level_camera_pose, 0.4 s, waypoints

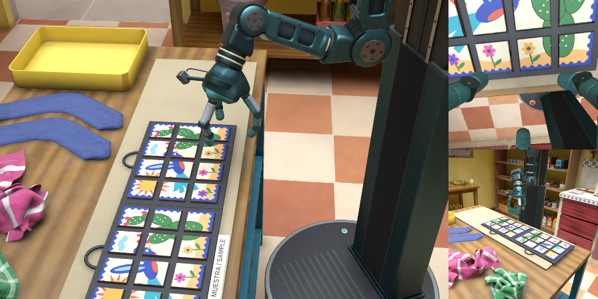R -19 768 995, -1 100 -1, 68 1 73, 89, tips 0 -53 152, 45 26 153, -45 26 152. Base. Camera 879, -2 64 77, 100 3 0
R495692499499600499568501573089t500500500i500500500m500500500 B500500500

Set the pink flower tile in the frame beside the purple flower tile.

R500685509500600500576500565089t500499500i501501500m499501500
